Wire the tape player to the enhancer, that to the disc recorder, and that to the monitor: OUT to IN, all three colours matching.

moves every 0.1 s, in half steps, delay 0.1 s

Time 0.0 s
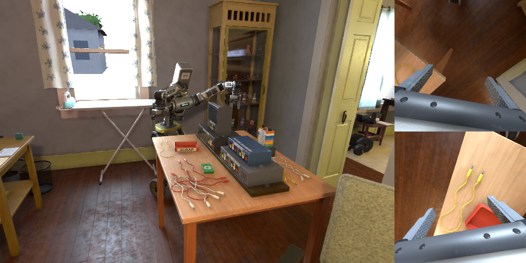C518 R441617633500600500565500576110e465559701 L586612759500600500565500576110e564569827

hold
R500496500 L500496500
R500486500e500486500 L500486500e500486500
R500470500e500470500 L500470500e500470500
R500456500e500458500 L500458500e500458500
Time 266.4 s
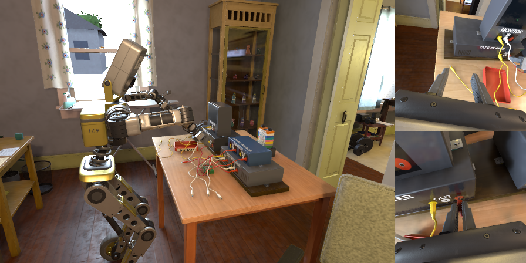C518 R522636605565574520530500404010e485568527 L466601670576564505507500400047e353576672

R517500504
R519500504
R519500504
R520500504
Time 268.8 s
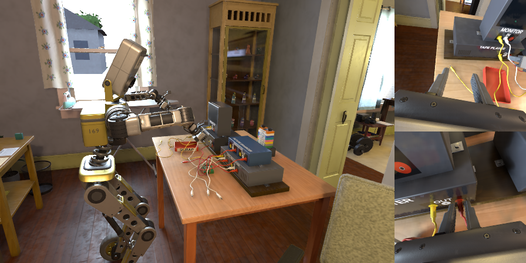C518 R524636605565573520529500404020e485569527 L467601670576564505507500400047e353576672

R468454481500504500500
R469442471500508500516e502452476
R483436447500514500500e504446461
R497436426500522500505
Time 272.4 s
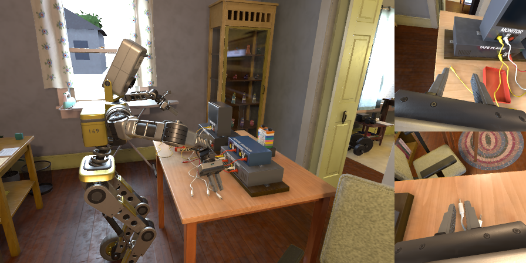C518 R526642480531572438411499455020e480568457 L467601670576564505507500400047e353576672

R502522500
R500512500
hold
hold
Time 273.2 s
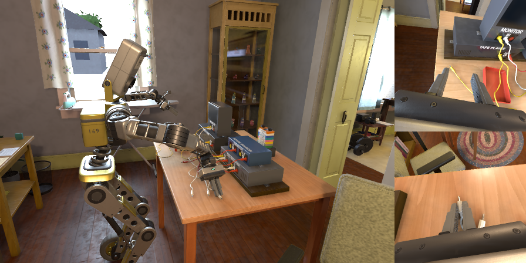C518 R527647479530573438410499456010e481570459 L467601670576564505507500400047e353576672

hold
hold
R500480500500500500506
R500458502500498500500
R501432508500492500500
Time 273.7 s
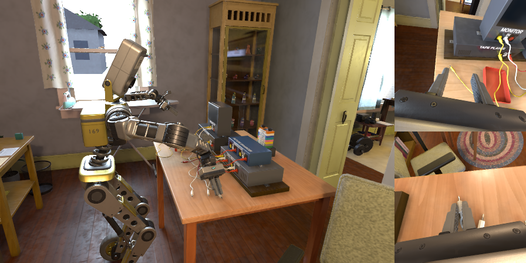C518 R527643479531572438411500455010e480569457 L467601670576564505507500400047e353576672

R501414514500482500500
R502400524500470500500
R505396532500458500500
R513406545500448500500
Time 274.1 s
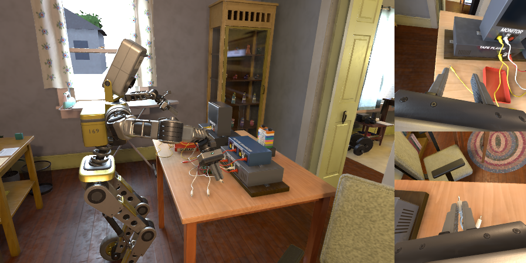C518 R527625483540573445419500441010e476564453 L467601670576564505507500400047e353576672

R517424553498440498500
R522448558498436498500
R526466562500436498500e482490484
R528484563500436498500
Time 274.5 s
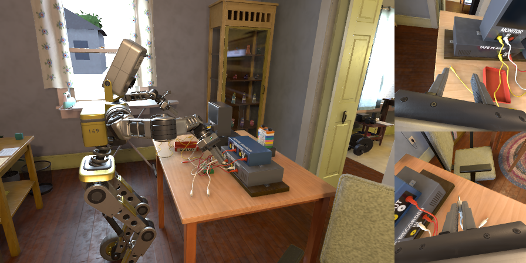C518 R532610496563572470458500409010e470559447 L467601670576564505507500400047e353576672

R528494563500436500500
R529500565500434500500
R531504565502436498500
R534514563502440498500
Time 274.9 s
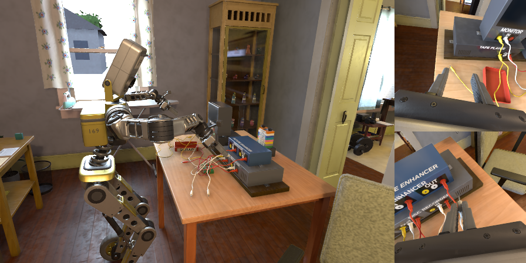C518 R537609509570572498498499400010e469560445 L467601670576564505507500400047e353576672

R540524558502446500500e511502511
R547532544500466500500e522496524
R547534524
R539526512
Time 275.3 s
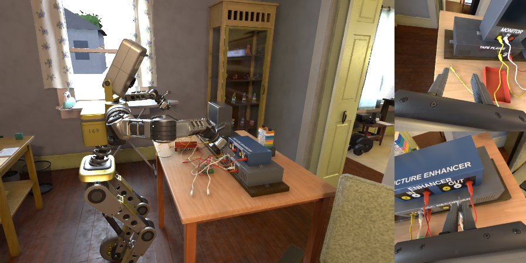C518 R547616520567571520529500404010e472561449 L467601670576564505507500400047e353576672

R531516507
R517506504
R506502501
hold
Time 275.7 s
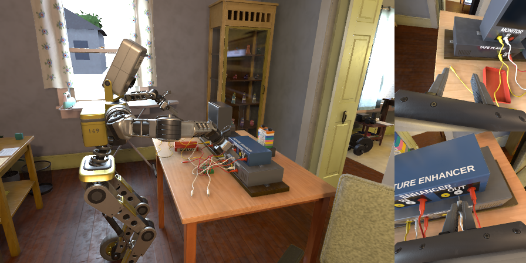C518 R551618521567571520529500404010e475561452 L467601670576564505507500400047e353576672

hold
R500500500500500500490
R504500500500498502500
R508498501500498504500
R510498503
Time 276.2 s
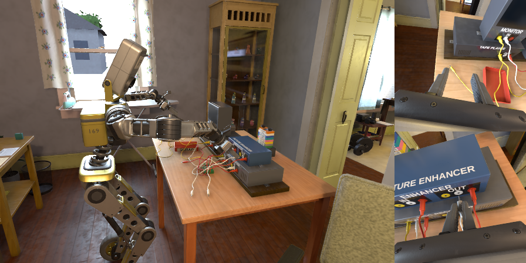C518 R551618521567571520529500404010e475561452 L467601670576564505507500400047e353576672

R510500503
R510502501
R510500503
R510500503
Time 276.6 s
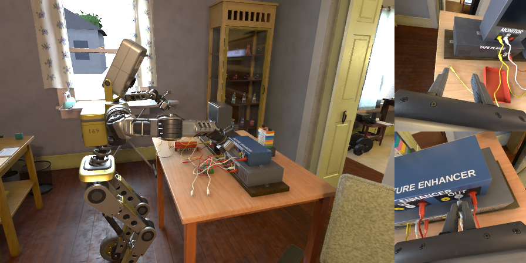C518 R554618521566572521530501404010e476561453 L467601670576564505507500400047e353576672

R512500503
R514500503
R515500505
R519500504
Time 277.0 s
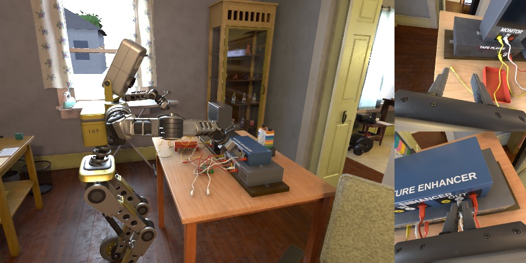C518 R555617522565573521530501405010e477561455 L466601670577564505507500400047e353576672

R520500504
R520500504
R521500506
hold
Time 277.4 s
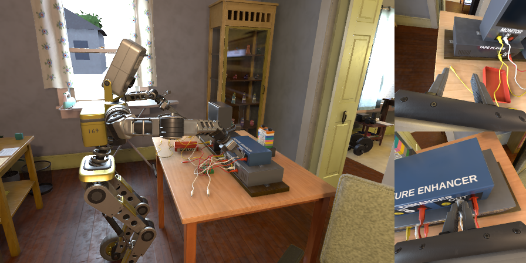C518 R556618522565573521530501405010e478561456 L466601669577564505507500400047e353576672

hold
R517500504
R514500503
R510500503
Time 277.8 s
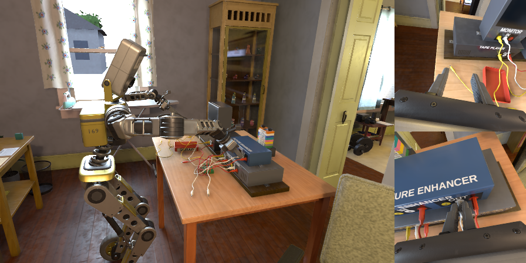C518 R556618522565573520530500404010e478561456 L466601669577564505507500400047e353576672

R506500501
R502500502
R500500500
hold
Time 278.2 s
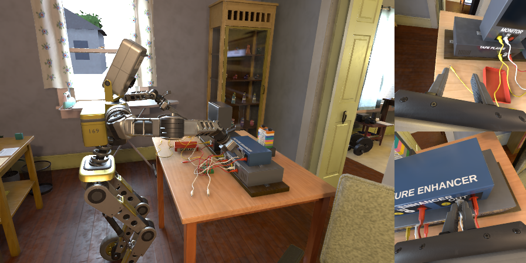C518 R556618522566573520529500404010e477561455 L467601670576564505507500400047e353576672

hold
hold
R498500500500500500510
hold
hold
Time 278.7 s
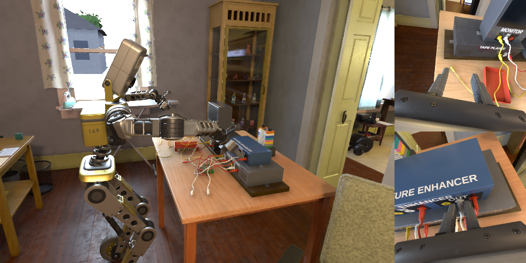C518 R556618522566572521530500405020e477561455 L467601670576564505507500400047e353576672

hold
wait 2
R489486495
R475472490500502500503e482486480
R460464480500514500500e478484476
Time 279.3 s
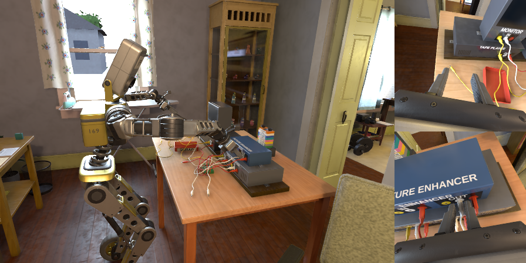C518 R555617522566572521530500404020e476561454 L467601670576564505507500400047e353576672

R451466471500528500504e480488480
R452478465500544500500e489490489
R458490460500558500505e503490506
R460500460500562500500e512490519
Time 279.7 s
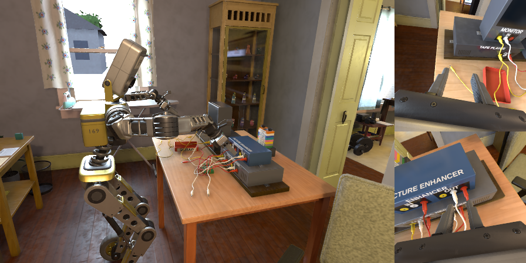C518 R546610516569572508511501401027e472558450 L467601670577564505507500400047e353576672

R460504460500564498505e517490524
R460504458498564498500e519490526
R460506458498564500505e521490532
R460510460500562500500
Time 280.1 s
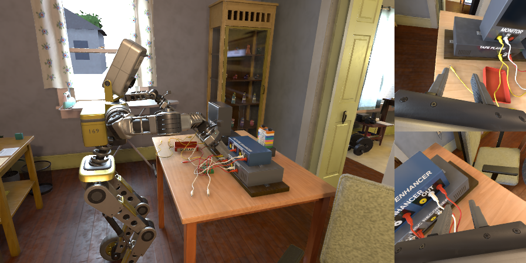C518 R537610507566572476465501406037e475556454 L467601670576564505507500400047e353576672

R458516462500562500503
R456524462498564502500
R454534462498564502500
R454552464500562500500
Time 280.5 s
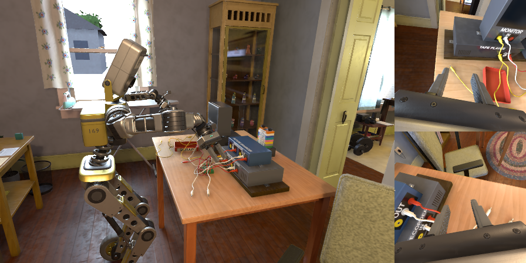C518 R527614498545572446423500436045e480557461 L467601670576564505507500400047e353576672

R454568464500560500500e516528519
R455580468498558500500e516532519
R459580472498554500500
R468564479500542500500
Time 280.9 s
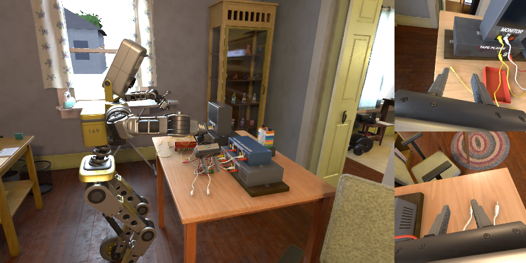C518 R518627491521571433405500470045e483563465 L466601670576564505507500400047e353576672

R479544486500528500500
R489522493500514500500
hold
hold
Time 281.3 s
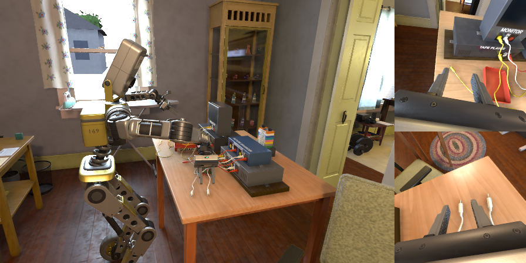C518 R513637488505571429400500492045e485568466 L467601670576564505507500400047e353576672

hold
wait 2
R502500502
hold
hold
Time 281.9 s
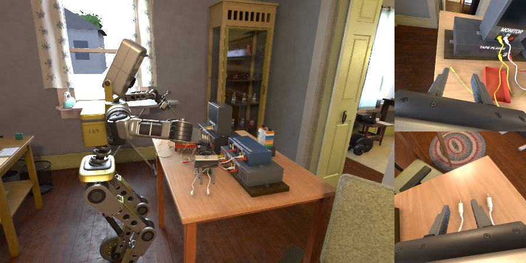C518 R514637488505571430400500492045e485568466 L467601670576564505507500400047e353576672

hold
R502504496508504499475
R503512492516510500500
R505520489522512500500
R505526489522512500500
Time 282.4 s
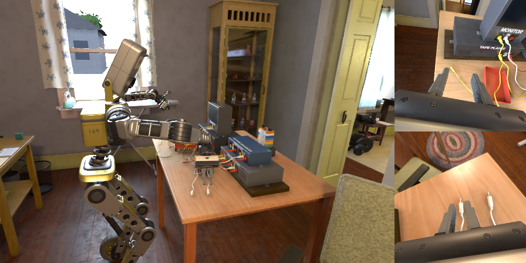C518 R514638487503575434400500496020e483569464 L467601670576564505507500400047e353576672

R501528492514508501500
R500528496506504499500
R500524500
R500520502500500500500
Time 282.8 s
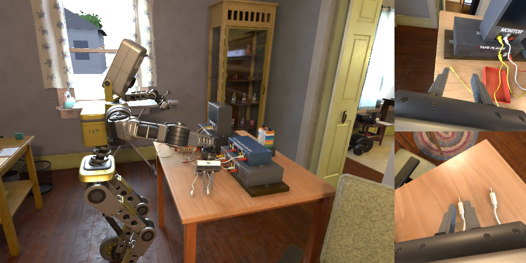C518 R515644485499581442400500502020e482571460 L467601670576564505507500400047e353576672

R500514500
hold
hold
R500498500500500500480
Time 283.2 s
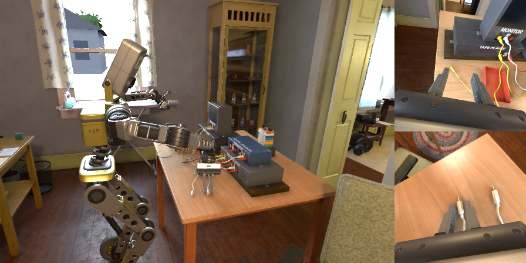C518 R515647485499581442400500502020e482572461 L467601670576564505507500400047e353576672

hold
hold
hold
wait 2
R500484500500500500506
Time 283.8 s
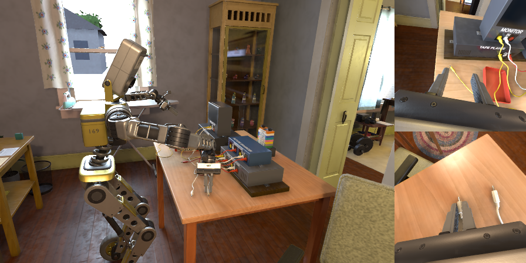C518 R515647485499581442400500502010e482572461 L467601670576564505507500400047e353576672

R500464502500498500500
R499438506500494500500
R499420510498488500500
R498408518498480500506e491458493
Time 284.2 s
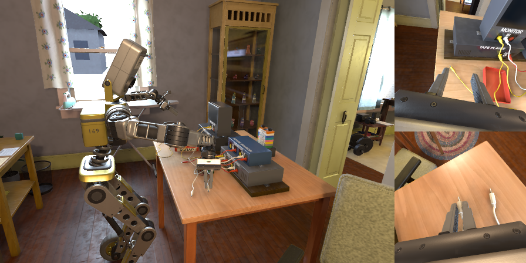C518 R515640486500581442400500500011e481569459 L467601670576564505507500400047e353576672

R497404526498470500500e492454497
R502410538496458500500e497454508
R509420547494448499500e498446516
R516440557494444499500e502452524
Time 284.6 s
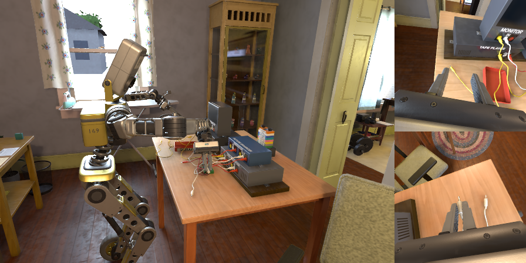C518 R514620492513581442402500478010e479560458 L467601670576564505507500400047e353576672

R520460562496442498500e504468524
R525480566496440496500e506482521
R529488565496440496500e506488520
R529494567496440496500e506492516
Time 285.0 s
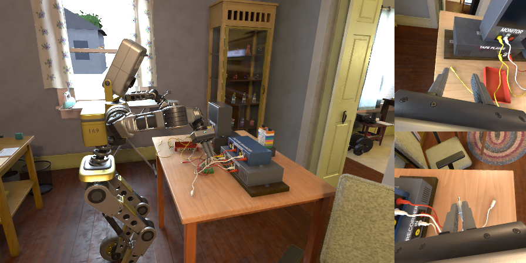C518 R518610504538578450421500439010e480552463 L467601670576564505507500400047e353576672

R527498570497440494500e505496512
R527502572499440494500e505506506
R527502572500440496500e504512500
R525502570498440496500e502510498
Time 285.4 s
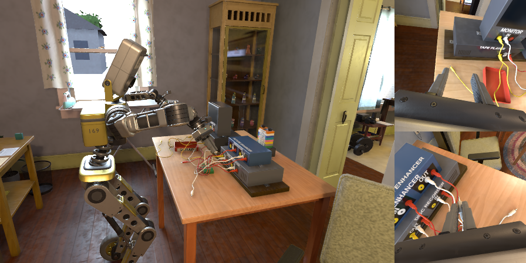C518 R524609519559575470454500411010e481552466 L467601670576564505507500400047e353576672

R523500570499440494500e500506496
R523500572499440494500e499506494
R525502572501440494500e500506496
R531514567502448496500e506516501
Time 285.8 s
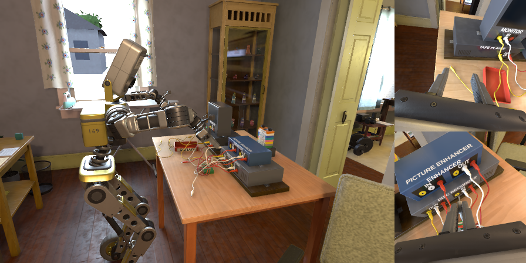C518 R529610535569572498497500400010e482553466 L466601670576564505507500400047e353576672

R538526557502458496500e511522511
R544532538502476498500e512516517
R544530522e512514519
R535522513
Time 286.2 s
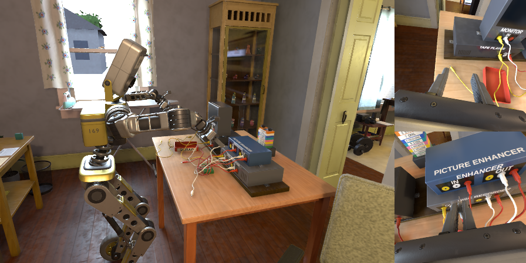C518 R537614547568570520527500404010e484556468 L467601670576564505507500400047e353576672

R527512507500500500500
R516504502
hold
R500500500
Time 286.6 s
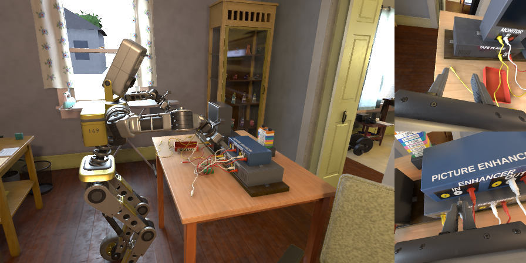C518 R543617549568571520528500404010e485558471 L467601670576564505507500400047e353576672

hold
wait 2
R502500500500500500490
R506502503498496502500
R510502503498496504500
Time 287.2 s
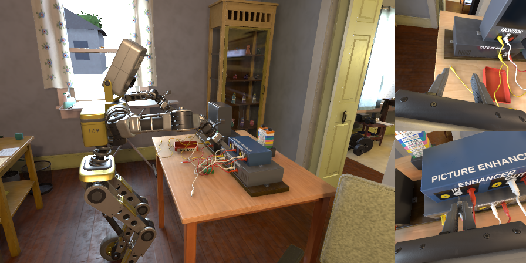C518 R543617549568571520528500404010e485558471 L467601670576564505507500400047e353576672

R510500503
R510500503
R510500503
R510500503
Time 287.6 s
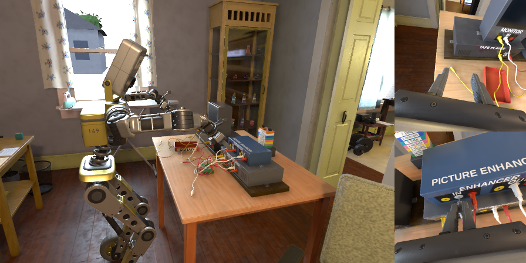C518 R546618549566572521530500405010e486559473 L467601670576564505507500400047e353576672

R510500503
R513500505
R515500505
R517500504
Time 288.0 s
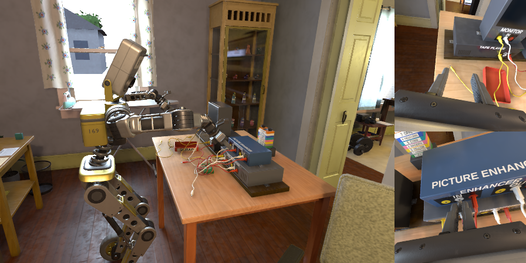C518 R547618550566572520530500404010e486559474 L466601669577564505507500400047e353576672

R519500504
R521500506
R525500506
R525500506
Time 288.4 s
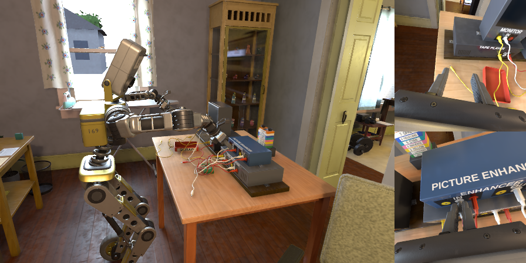C518 R548618550565573520530500404010e486559474 L466601669577564505507500400047e353576672

hold
R519500504
R515500505
R512500503
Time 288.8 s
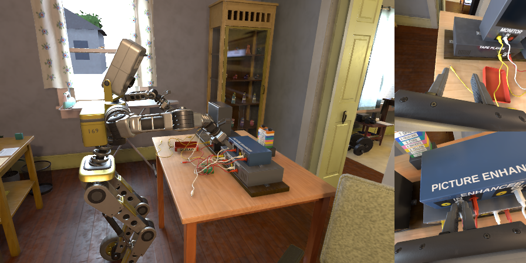C518 R548618550565573520530500404010e487559475 L466601669577564505507500400047e353576672

R508500501
R504500502
R500500500
R498498500
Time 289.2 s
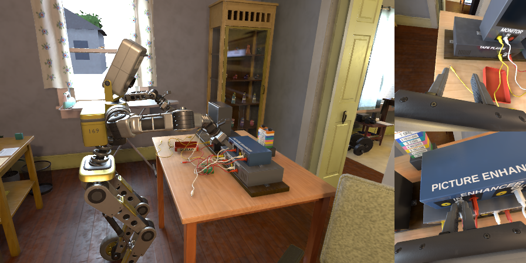C518 R548618550566572520530500404010e487559474 L466601670576564505507500400047e353576672

hold
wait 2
R498498500500500500510
hold
hold
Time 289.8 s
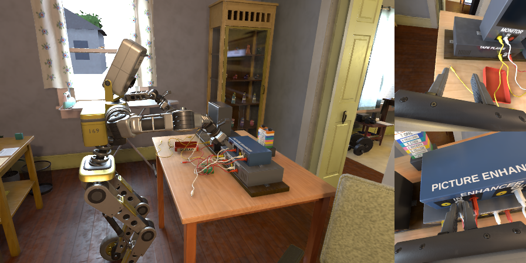C518 R548618550566572521530500405020e486559474 L467601670576564505507500400047e353576672

hold
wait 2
R489488495
R475476490
R460464478500508500500e486476479
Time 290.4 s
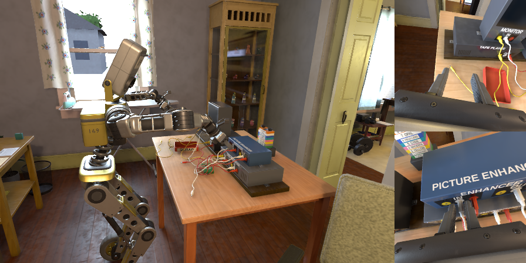C518 R547617550566572521530500404020e486559473 L467601670576564505507500400047e353576672

R450464465500520500505e483474476
R446476445500538500500e486480481
R447492431500552500505e491486491
R450500423500560500500
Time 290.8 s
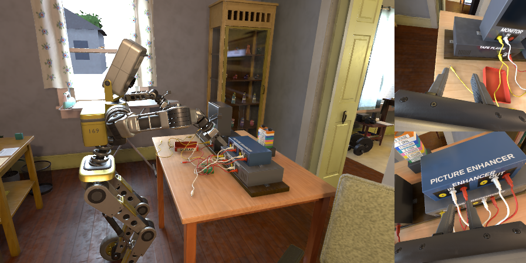C518 R537610542569572511515500401025e483554468 L466601670576564505507500400047e353576672

R450502421498562500504
R448504421498564500500
R446504423498564500504
R444504423498562500500
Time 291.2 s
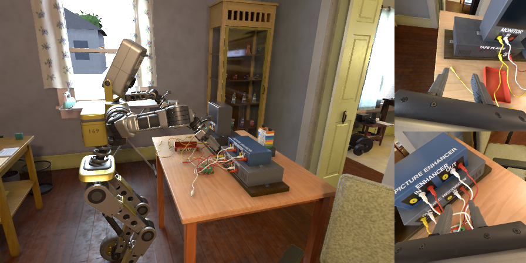C518 R527610526567571480472500404034e482553467 L467601670576564505507500400047e353576672

R444504423500562500504e498498496
R444506423500562500500e494486497
R442508423498564500503e493486495
R440520426498564500500e495502490
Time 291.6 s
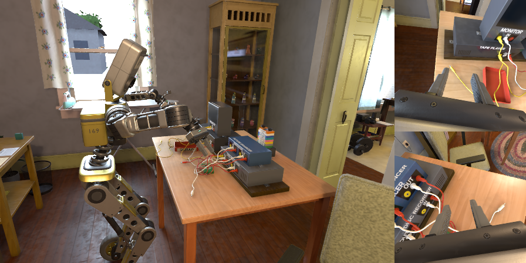C518 R515611510552571453433501426042e481552466 L467601670576564505507500400047e353576672

R441536430498562500500
R447560437498554500500
R454578446500546500500
R463584455500538500500
